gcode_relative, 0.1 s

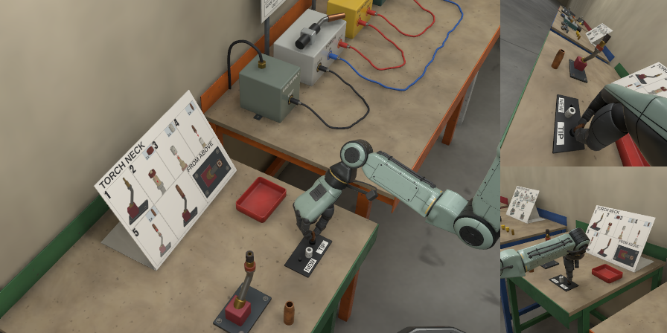R 496 59 48, 2 3 -100, 53 85 3, 0, tips 20 43 148, 22 68 150, 8 54 76, -13 52 67. Camera 101 1042 1434, 35 -59 -73, -87 -50 -2

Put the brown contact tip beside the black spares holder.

G91 G1 X-0.2 Y0.0 Z-1.5 A0.0 B0.0 C0.0 S0.2
M100 (thumb) -1.2 -3.1 1.1
M100 (index) 0.0 2.8 1.9
